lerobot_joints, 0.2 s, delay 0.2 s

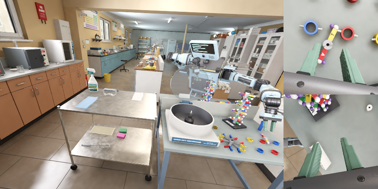R joints 149 24 -93 115 -59 72 -16, 370 -1 281, -7 26 -96, 97 25 0, 36. L joints 118 62 -96 59 -97 61 29, 626 618 85, 33 18 -93, 48 -88 0, 36. Torso joints 347. Base. Camera 1778 284 618, -74 -55 -40, -62 79 6
{"right_j1.pos": 149.2, "right_j2.pos": 24.2, "right_j3.pos": -93.2, "right_j4.pos": 115.0, "right_j5.pos": -59.2, "right_j6.pos": 72.2, "right_j7.pos": -15.6, "right_grip.pos": 33, "left_j1.pos": 117.9, "left_j2.pos": 62.2, "left_j3.pos": -96.4, "left_j4.pos": 59.0, "left_j5.pos": -97.1, "left_j6.pos": 61.4, "left_j7.pos": 28.5, "left_grip.pos": 33, "t1.pos": 346.6, "forward.pos": 0.0, "left.pos": 0.0, "turn_left.pos": 0.0}

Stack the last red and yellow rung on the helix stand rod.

{"right_j1.pos": 149.2, "right_j2.pos": 24.2, "right_j3.pos": -93.2, "right_j4.pos": 115.0, "right_j5.pos": -59.2, "right_j6.pos": 72.2, "right_j7.pos": -15.6, "right_grip.pos": 33, "left_j1.pos": 114.6, "left_j2.pos": 60.1, "left_j3.pos": -96.1, "left_j4.pos": 54.8, "left_j5.pos": -96.0, "left_j6.pos": 58.4, "left_j7.pos": 26.7, "left_grip.pos": 33, "t1.pos": 346.5, "forward.pos": 0.0, "left.pos": 0.0, "turn_left.pos": 0.0}
